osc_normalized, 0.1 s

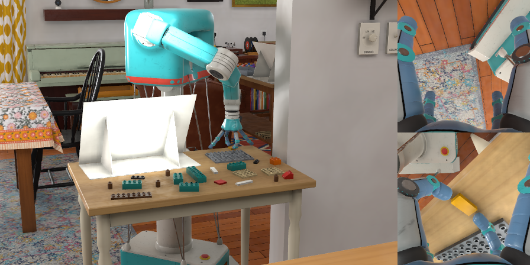R 282 -16 745, 0 -1 -100, 69 -72 1, 40, tips 0 -27 111, 93 0 111, 0 27 111, -95 0 110. L -131 349 477, 7 -3 -100, 97 -22 8, 126, tips 0 73 123, 73 0 123, 0 -73 123, -73 0 123. Base. Camera 1048 -2121 1339, -39 89 -23, 92 40 0

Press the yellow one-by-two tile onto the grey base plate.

[0.000, 0.000, 0.000, 0.000, 0.000, 0.000, 0.37, 0.000, 0.000, 0.000, 0.000, 0.000, 0.000, 0.000, 0.000, 0.000, 0.000, 0.000, 0.000, 0.000, 0.000, 0.000, 0.000, 0.000, 0.000, -1.00, 0.000, 0.000, 0.000, 0.000, 0.000, 0.000, 0.000, 0.000, 0.000, 0.000, 0.000, 0.000, 0.000, 0.000, 0.000]
